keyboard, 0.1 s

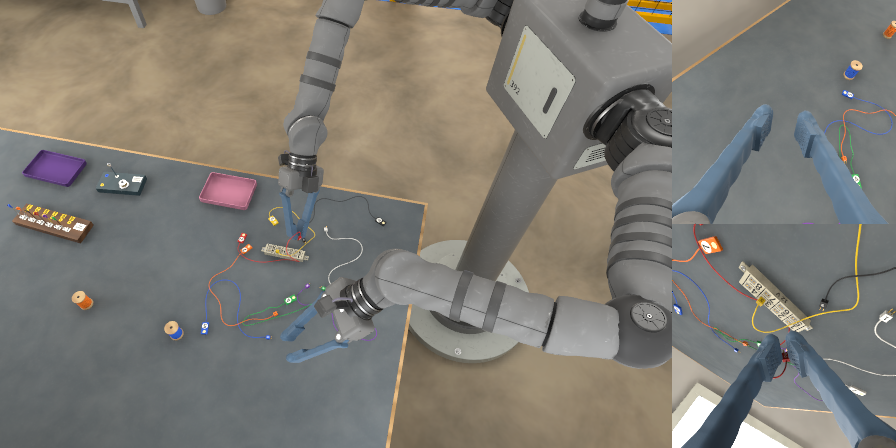R -112 944 592, -13 81 -57, 73 46 50, 6. L -92 830 278, -73 64 -24, -32 0 95, 25. Camera 1016, -1 84 55, 100 2 0

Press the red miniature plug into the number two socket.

R> a1 e3 l2 x2
